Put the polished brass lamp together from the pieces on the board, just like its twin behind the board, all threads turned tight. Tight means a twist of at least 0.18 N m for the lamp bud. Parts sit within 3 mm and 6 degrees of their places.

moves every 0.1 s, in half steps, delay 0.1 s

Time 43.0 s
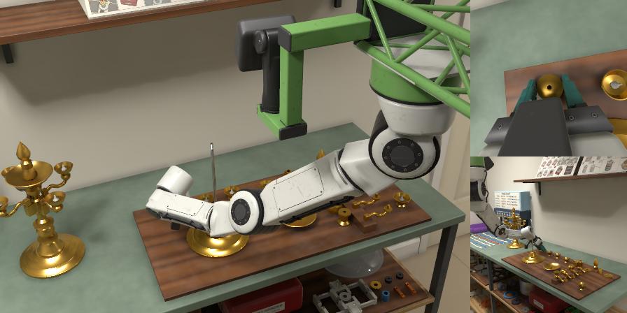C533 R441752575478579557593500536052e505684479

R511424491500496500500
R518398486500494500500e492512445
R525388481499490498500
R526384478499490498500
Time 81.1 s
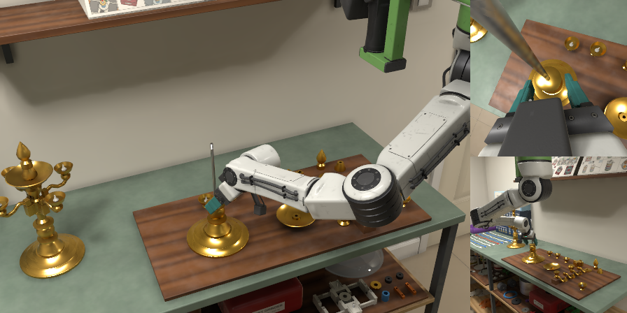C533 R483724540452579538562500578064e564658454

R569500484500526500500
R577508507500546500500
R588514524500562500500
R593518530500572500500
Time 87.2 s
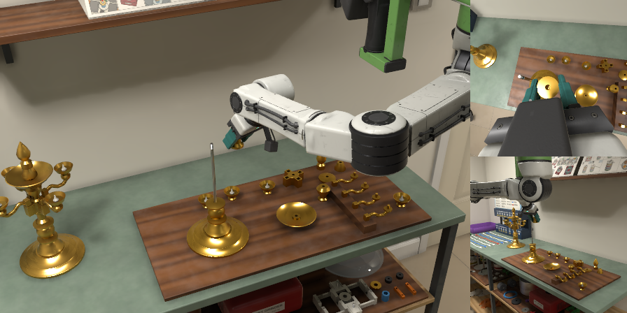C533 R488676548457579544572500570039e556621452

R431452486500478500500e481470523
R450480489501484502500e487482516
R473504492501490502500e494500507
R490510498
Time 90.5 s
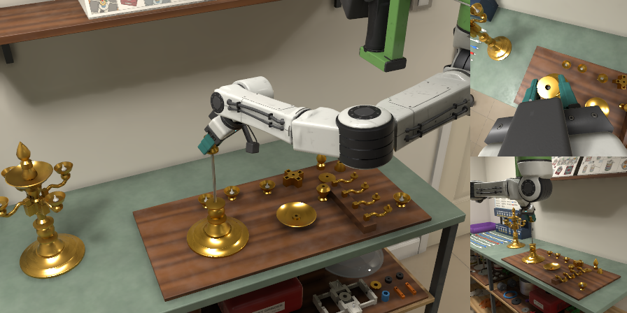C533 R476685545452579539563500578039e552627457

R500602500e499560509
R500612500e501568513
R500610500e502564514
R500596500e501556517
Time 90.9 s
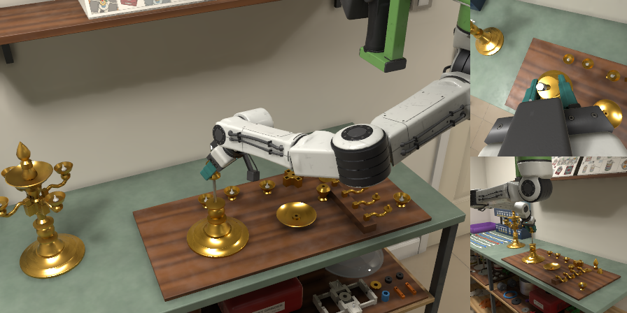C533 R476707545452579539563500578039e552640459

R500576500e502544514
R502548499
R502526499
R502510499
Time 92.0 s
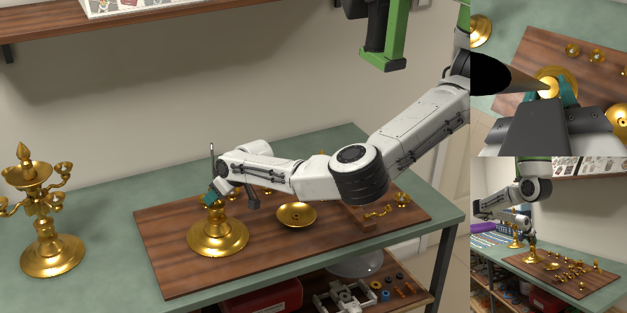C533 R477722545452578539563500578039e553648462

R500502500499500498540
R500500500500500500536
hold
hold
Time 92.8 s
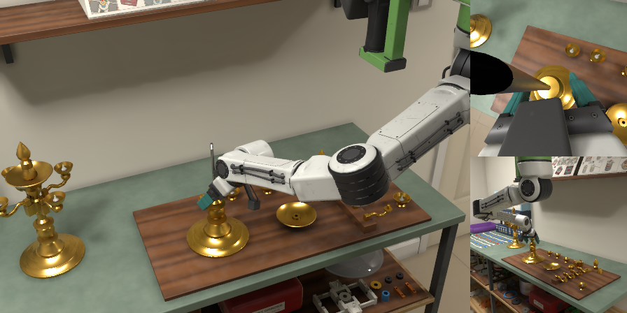C533 R477722545452578539563500578080e554648461

R538488471
R545486462
R551482466e535478453
R555474477500502500500e531474459
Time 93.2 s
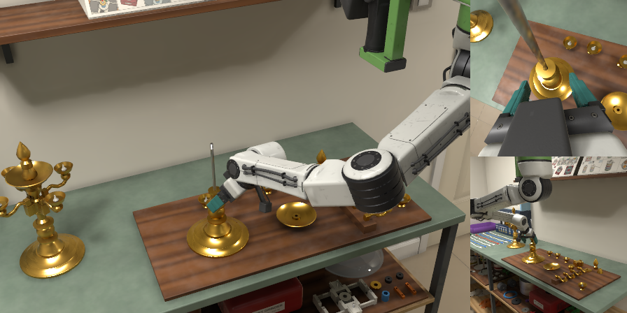C533 R486719538451578539562500578080e560645452

R559480506500504500500e522492475
R563498543499508498500e506512498
R566514574499510498500e490530522
R567524591500512500500e481542536
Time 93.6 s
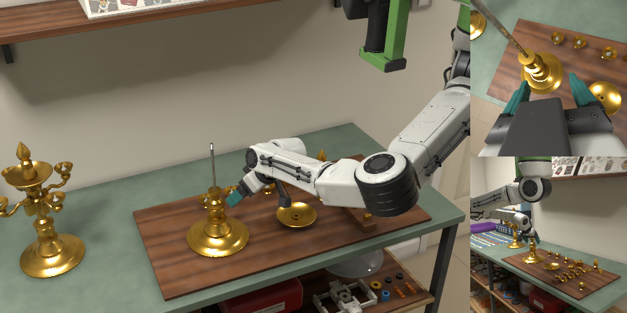C533 R499718545454578541566500575080e562647451

R565528598500512500500
R566532600499514498500
R566530600500514500500
R566530600500512500500
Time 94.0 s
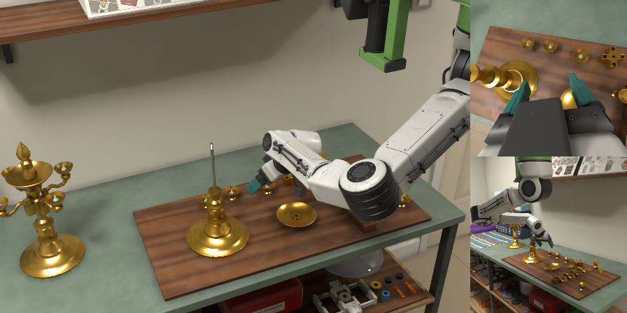C533 R513725566458578546573500568080e557658462

R566528600500512500500
R566530600500512500500e478544577
R566530600500512500500e479542580
R565530598500512500500
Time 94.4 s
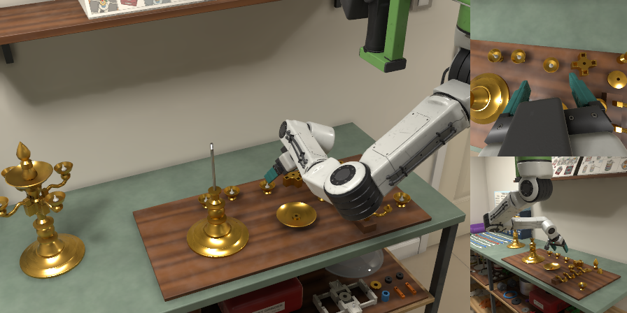C533 R527731588462578549579500561080e553668478

R561528587500512500500
R550522572500510500500
R535514553500506500500
R519508531500504500500
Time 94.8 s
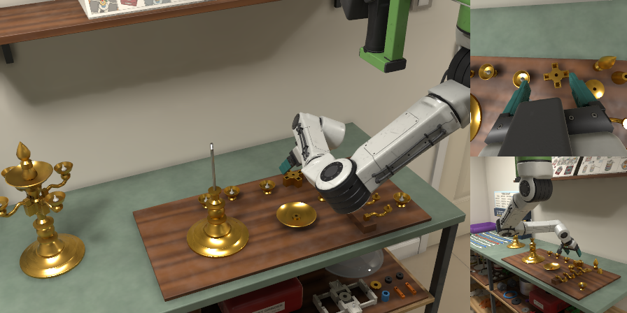C533 R538736604466579551583500556080e552676492

R510502513
hold
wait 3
R500500500
hold
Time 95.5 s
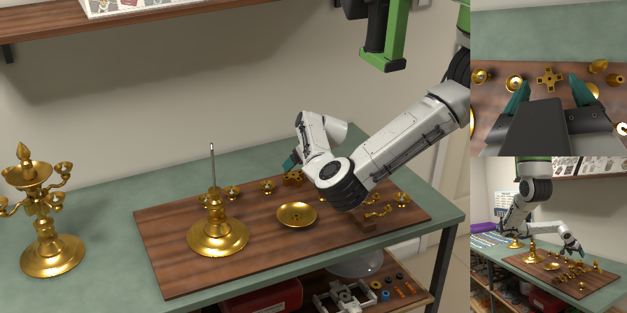C533 R539737606466579552584500555080e552676493

hold
R493520509
R486542519
R485558521
R488560518e507516527
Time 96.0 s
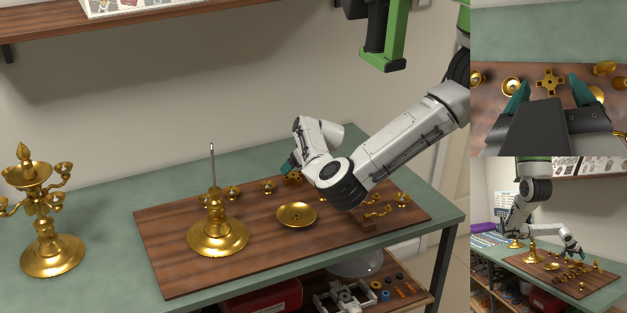C533 R537744609466579552584500555080e553679497

R493548509
R499532503
R500514500
R500504500
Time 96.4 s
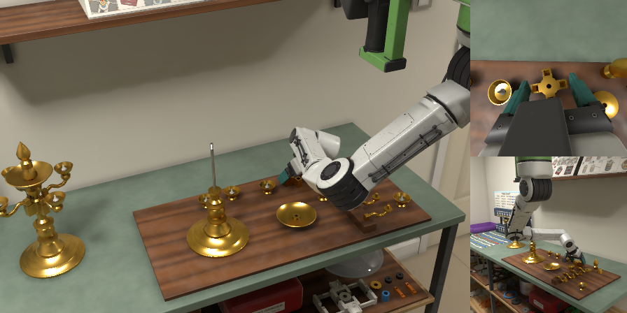C533 R536752610466579552584500555080e555681500

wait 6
R500498500500500500460
R500498500500500500460
R500498500500500500460
R500500500500500500460
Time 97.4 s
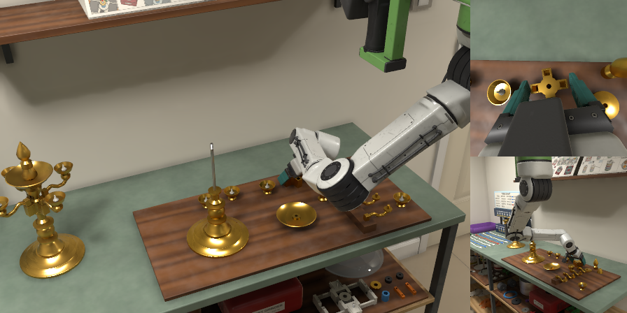C533 R536752610466579552584500555073e555681500

R500500500500500500460
R500500500500500500490
R500492500500500500490
R500480500500500500490
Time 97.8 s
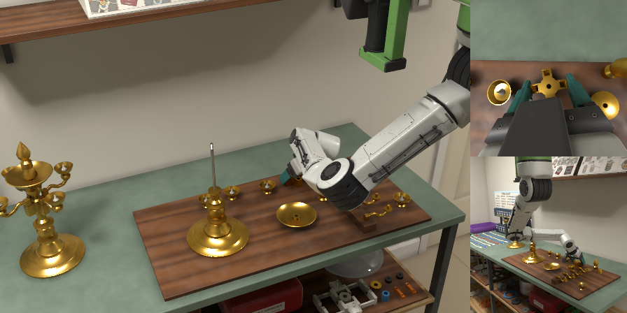C533 R536752610466579552584500555069e554681500

R493458494
R481438480
R465420463
R455412449500502500500e469434448
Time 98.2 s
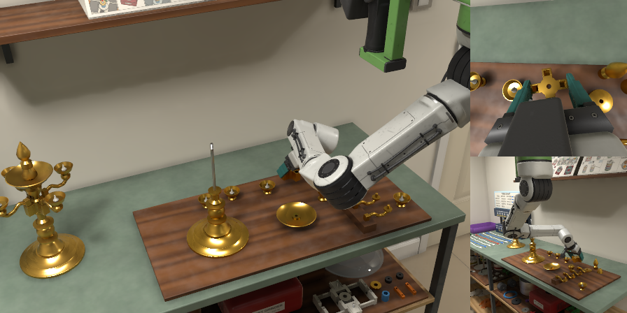C533 R532740606466579552584500555069e551675494

R448408444e471424441
R445408441500502500500e477422440
R445408441500504500500e484422442
R445408441e490422441
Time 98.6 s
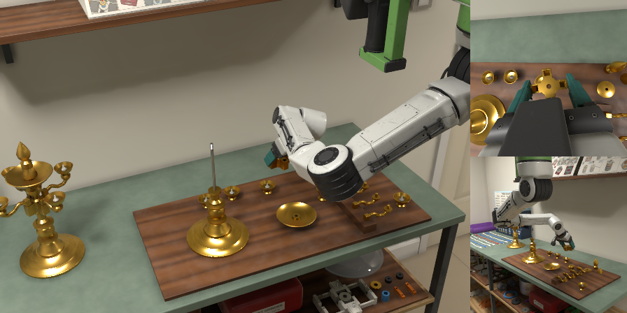C533 R521721594467579552585500553069e546659482

R447408440500504500500e496422443
R448408439500504500500e501424445
R446408438500506500500e507428445
R447408440502506499500e513438449
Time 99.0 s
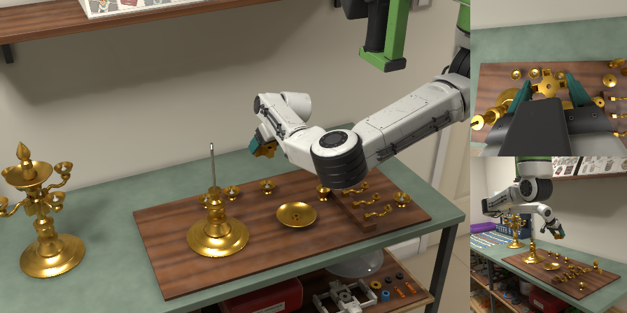C533 R510702581469579553586500550069e546643470

R446410438502506499500e517448454
R445414436500506500500e519454457
R442416435501508502500e519466464
R439420432501508502500e518476471
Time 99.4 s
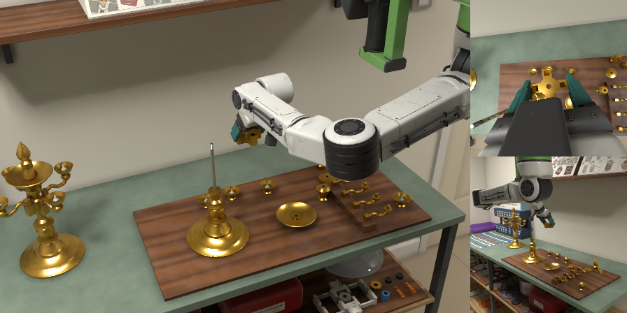C533 R498683567472579555589500546069e550633461

R436428429500510500500e516484476
R433436428500510500500e511492485
R436446431500510500500e504496494
R446458443500508500500e503496497
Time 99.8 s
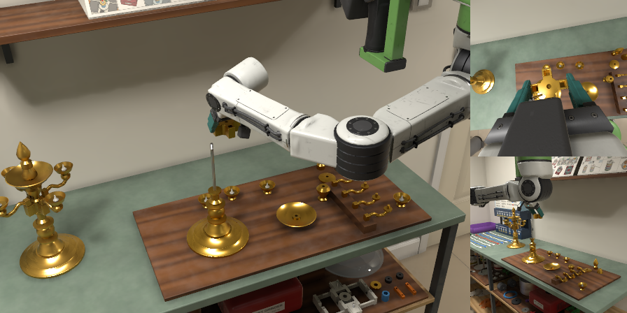C533 R484669552476579556592500539069e552631458

R459472459501506502500e500498500
R475486476e500498500
R489496489
hold
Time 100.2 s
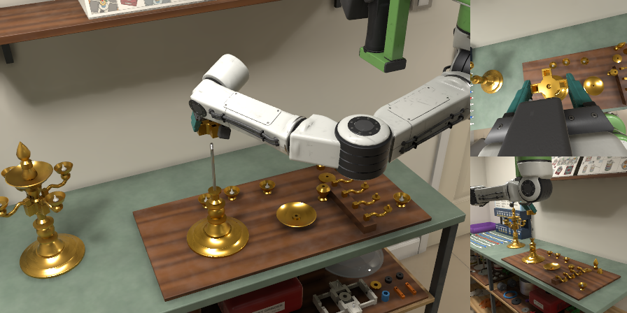C533 R478666546477579557593500537069e552630458

hold
R501498497
hold
hold
hold
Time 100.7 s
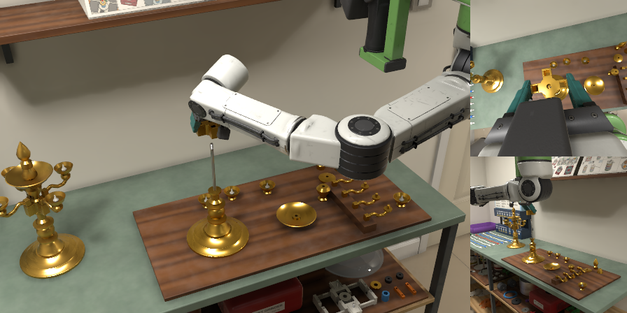C533 R478666546477579557593500537069e552630458

hold
R500500500
R500506500
R501510502
R500510500
R500508500
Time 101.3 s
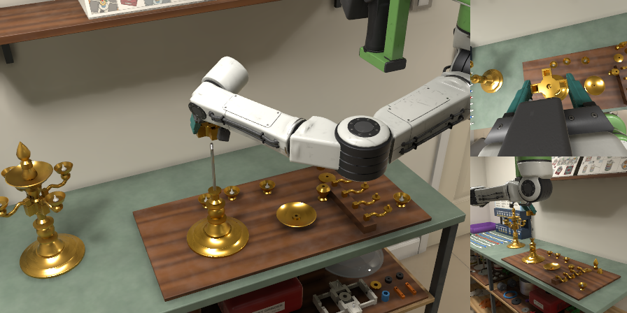C533 R478668546477579557593500537069e552632458

R502508499
R502510499
R500510500
R500510500
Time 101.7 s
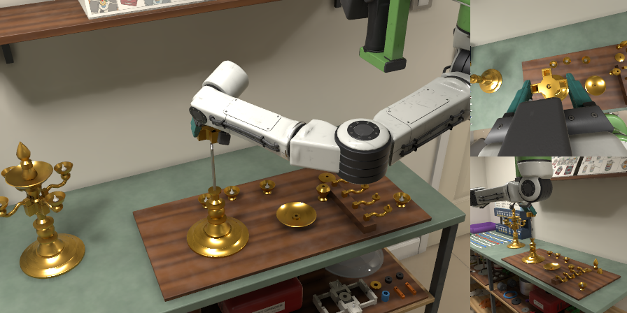C533 R478670546477579557593500537069e552633458

R500508500
R502508499
R502510499
R500510500
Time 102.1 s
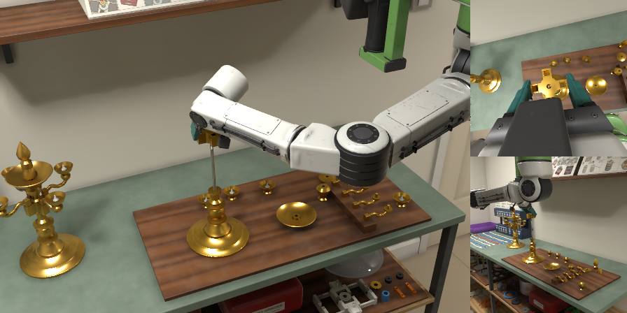C533 R478673546477579557593500537069e552635458

R500510500
R500508500
R502510499
R502516499
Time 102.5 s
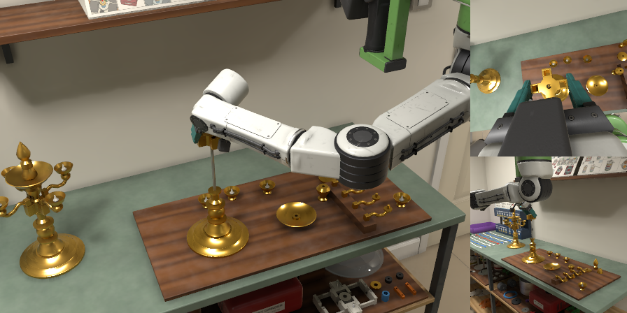C533 R478674546477578558593500537069e553636458

R502520499
R500498500
hold
hold
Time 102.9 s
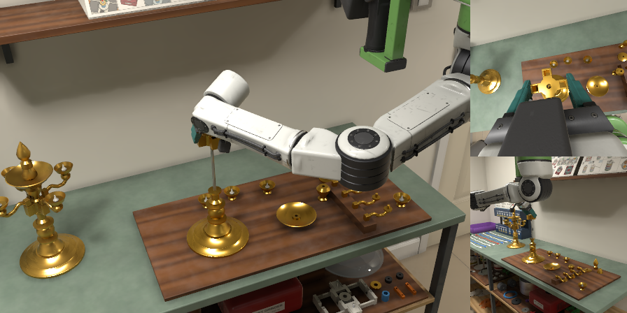C533 R477674546477579557593500537069e552636458

hold
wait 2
R503498501500502500500
R502498504
R500498500
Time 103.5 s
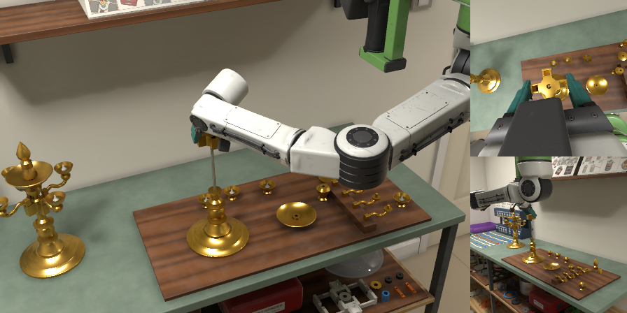C533 R478674546478579557593500536069e552636458

R498500494
R501500491
R507500495
R509500501
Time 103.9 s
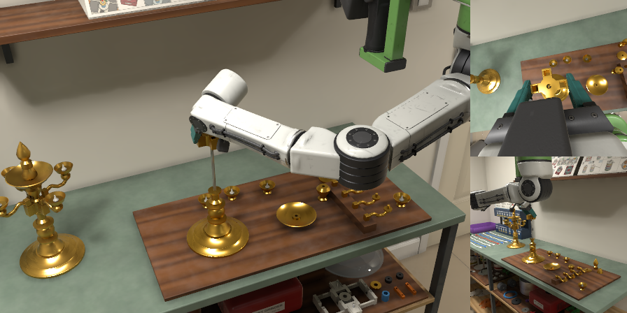C533 R478674546478579557593500536069e553636458

R505498507
R500498506
R499498507
R497500503
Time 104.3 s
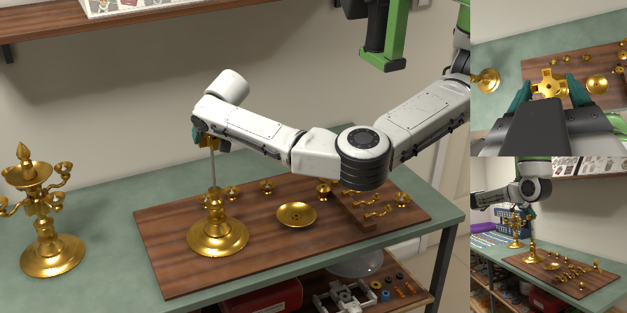C533 R478674546477579557593500536069e553636458

R500502500
hold
hold
hold
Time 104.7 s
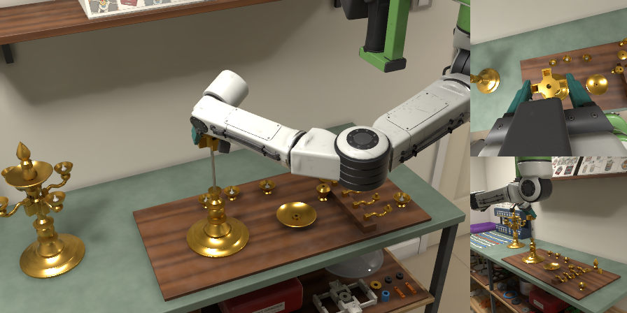C533 R478675546478579557593500536069e553637458

R501502502
R501506502
R501510502
R501510502
R501512502
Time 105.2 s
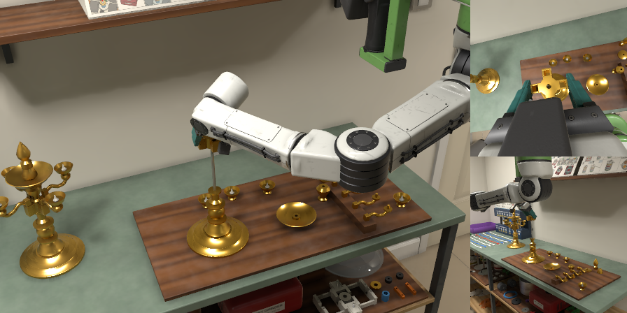C533 R478676546478579557593500536069e553638458

R501512502
R501510502e500500500
R501506502
hold
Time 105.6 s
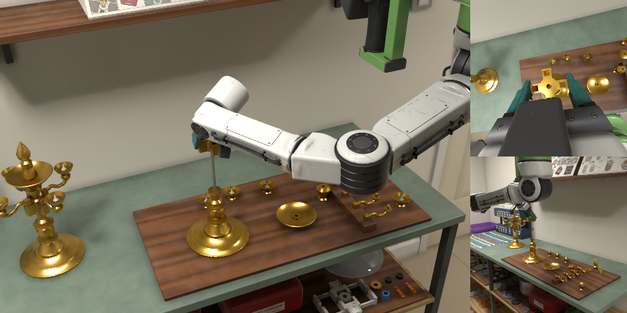C533 R478678546477579557593500536069e553638458

hold
R500502504
R500498504
R497498503
R497500499
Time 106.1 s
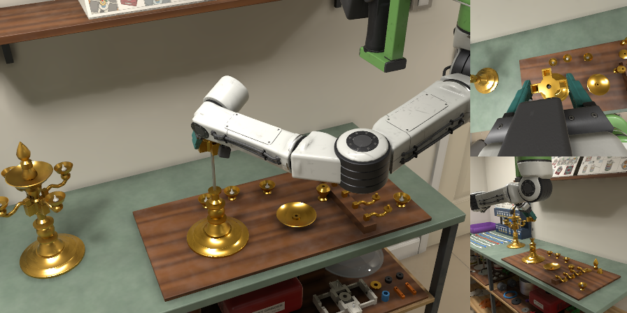C533 R478678546478579557593500536069e553638458

R499500498
R503500497
R504500500500500500500
R506500504
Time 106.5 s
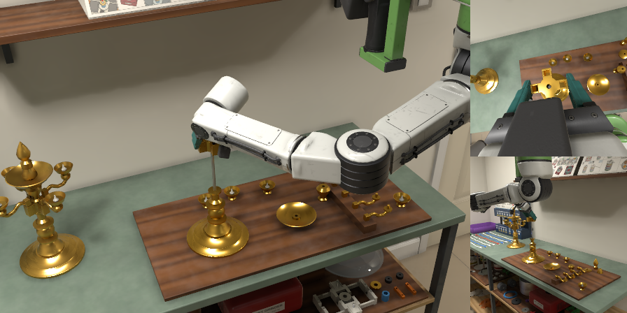C533 R478678546478579557593500536069e553639458

R500498506
R499498507
R499500503
R501502502
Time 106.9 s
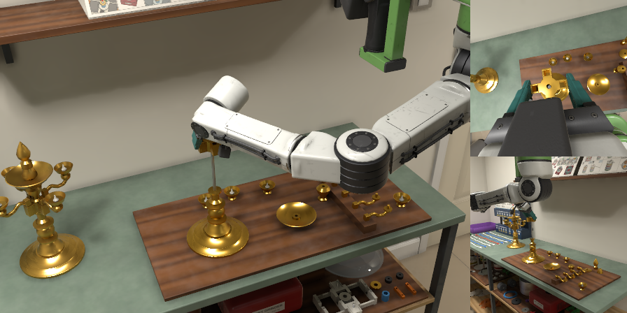C533 R478678546478579557593500536069e553638458

R501504502
hold
R501500502
hold
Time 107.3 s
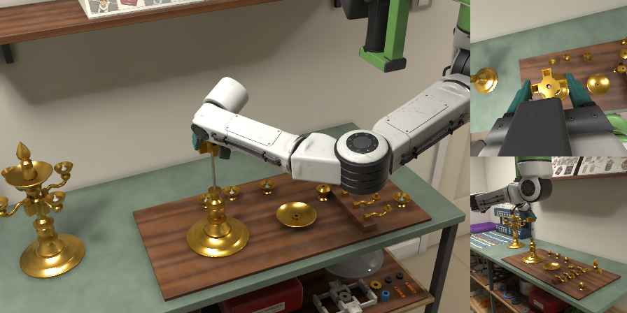C533 R478679546478579557593500536069e553639458

hold
R503520501
R503546501
R503572501e505538507
R503584501e506542508
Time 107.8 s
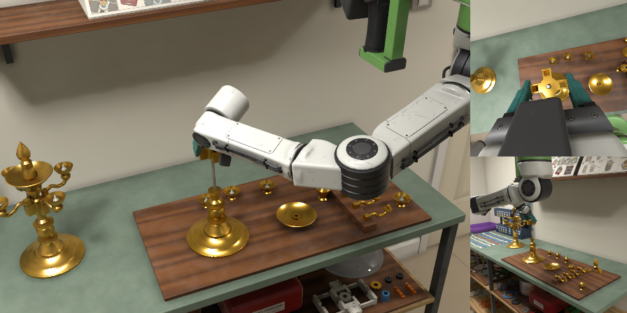C533 R478688546478579557593500536069e554644459

R501590502e507550512
R501588502e508552514
R501572502e507540512
R501552502
